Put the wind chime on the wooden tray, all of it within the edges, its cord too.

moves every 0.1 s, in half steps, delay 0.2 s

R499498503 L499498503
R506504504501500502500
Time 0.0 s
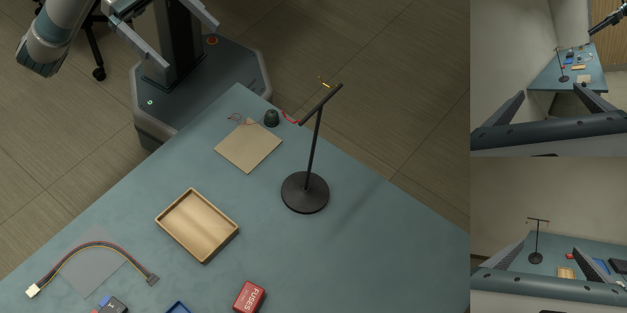C555 R478675435572534440436500423128e382721483 L596683528476529407406516529128e600714657

R520516504503498505500
R541536506506494513500
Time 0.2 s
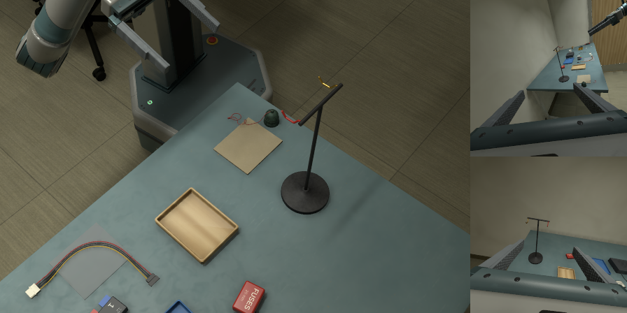C555 R478675435572534440436500423128e382721483 L596682528476529407406516529128e600714657

R560556508511492517487
R572574513513490522500
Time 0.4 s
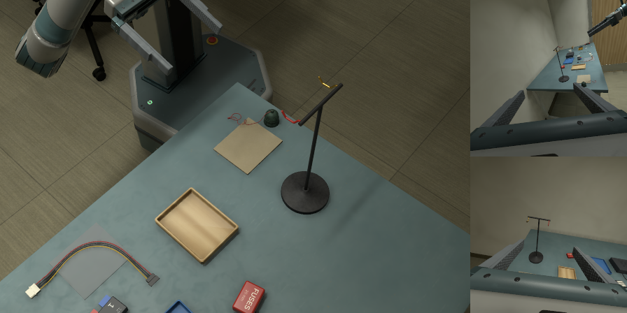C555 R479676435572535440436499423128e382721482 L596682528476529407406516529128e600714657

R577586520517490525489
R577596529516488528500
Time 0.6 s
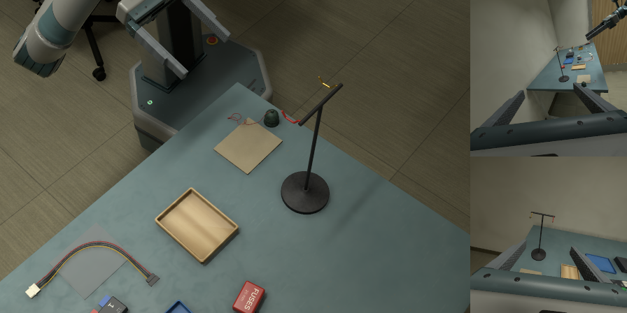C555 R485682436571542444439498421115e382718480 L596683528476529407406516529128e600714657

R573600535518488527488e512432452
R565604541518488527500e512428453
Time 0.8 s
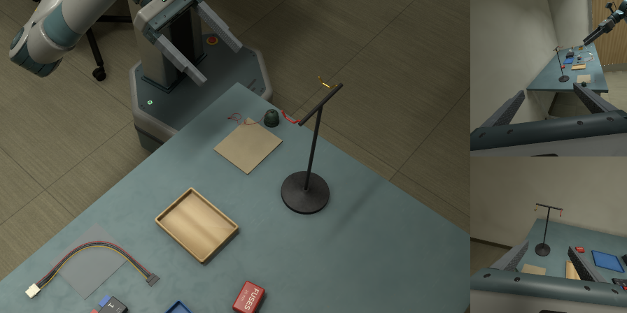C555 R492690437569551449441498419104e382714476 L596683527476529407406516529128e600714657

R557606547518488527489
R549608554516488528500
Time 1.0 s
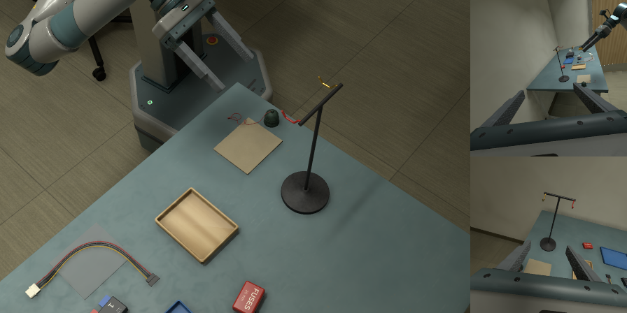C555 R499699440566559454444497417092e384708472 L596683527476529407406516529128e600714657

R542610557518488527488
R535610561518488527500
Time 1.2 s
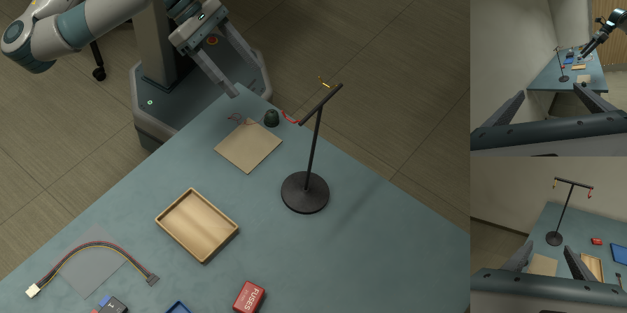C555 R503706443563565458447497415081e385702468 L596682527476529407406516529128e600714657

R530610565518486527500
R527604567517486525500
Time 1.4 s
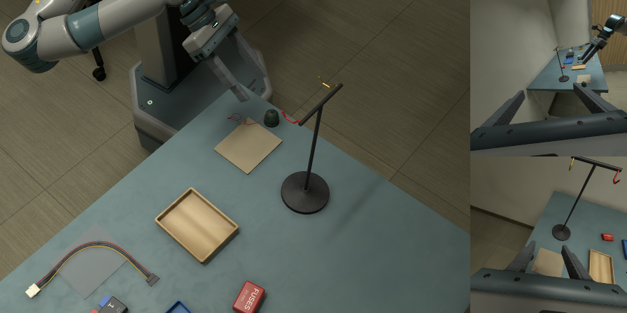C555 R507716447559572463450497414069e388697464 L596683528477529407406516529128e600714657

R522594563516488523500
R515576553514492520500
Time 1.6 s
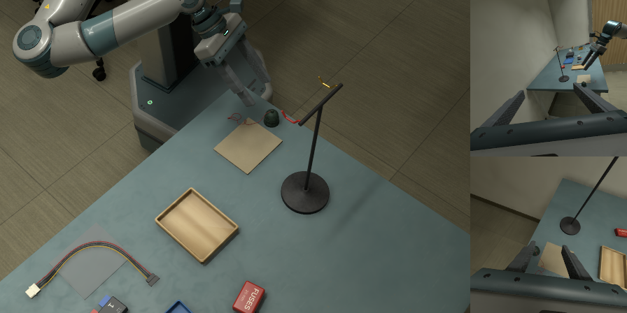C555 R510729454553580471454498411069e393699462 L596683527476529407406516529128e600714657

R509556540510494515500
R504532525505496511500
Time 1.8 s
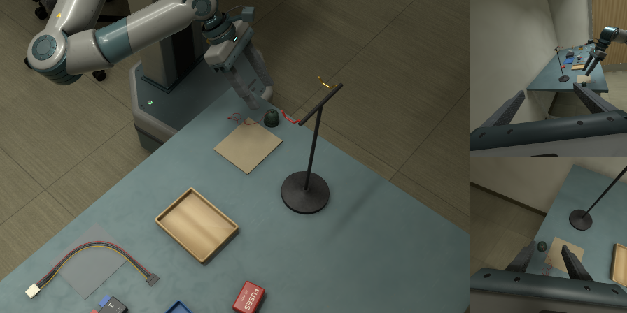C555 R512737459548585476457499410069e399705462 L596683527476529407406516529128e600714657

R502514513
R500502504
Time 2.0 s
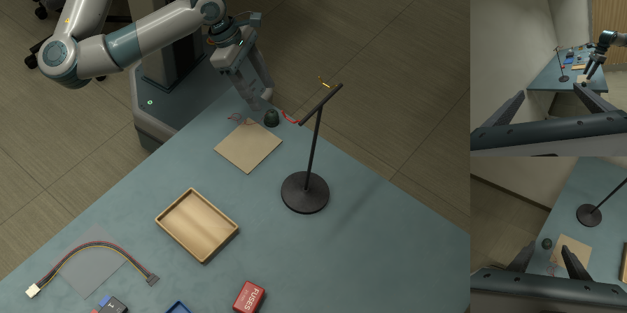C555 R513742462544587480459500409069e403709462 L596683528476529407406516529128e600714657

hold
hold
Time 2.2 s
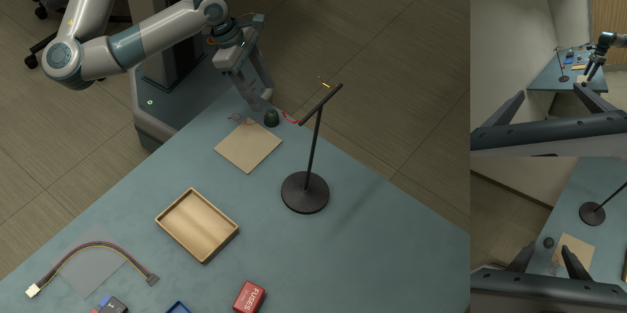C555 R513743463543588480459499409069e405711462 L596683528476529407406516529128e600714657

hold
hold
R497496504
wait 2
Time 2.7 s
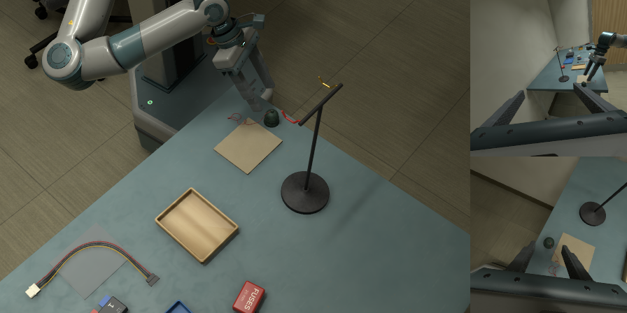C555 R514743463543588480459500409069e405711462 L596683528476529407406516529128e600714657

hold
R501500502
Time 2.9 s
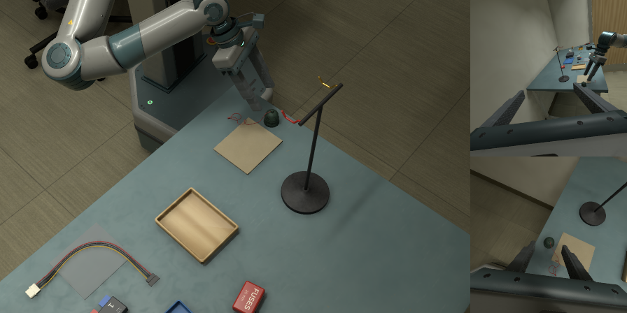C555 R513743463543588480459500409069e405711462 L596683528476529407406516529128e600714657

R504510500
R510524497
R516540492
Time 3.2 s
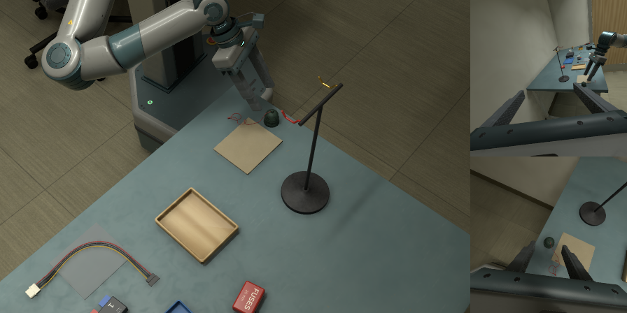C555 R513743463543588480459500409069e405711462 L596683528476529407406516529128e600714657

R520550490
R520552490
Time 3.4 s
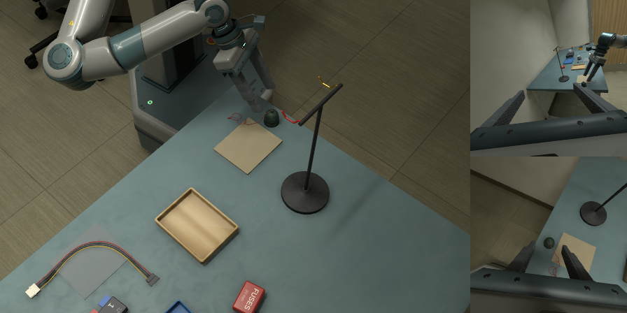C555 R514745463543588481459500409069e406712463 L596683528476529407406516529128e600714657

R518546491
R514536493
